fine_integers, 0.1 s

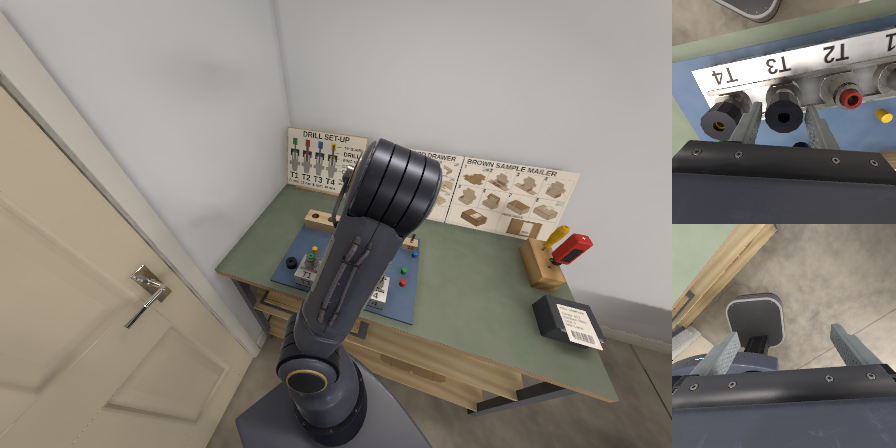R 391 -279 1196, 0 0 -100, 0 -100 0, 110. L 320 369 979, 0 0 -100, -33 94 0, 51. Base. Head 54 45. Camera 21 65 1597, 42 57 -71, 80 -59 0
39115,-27894,119644,-31408,6,33,11000,32042,36880,97890,5219,-30954,-17,5125,0,0,0,9343,7840

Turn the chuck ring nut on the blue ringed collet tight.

39111,-27906,119642,-31405,6,18,11000,32003,36846,97839,6294,-30743,-21,1125,2,-2,-2,9323,7833
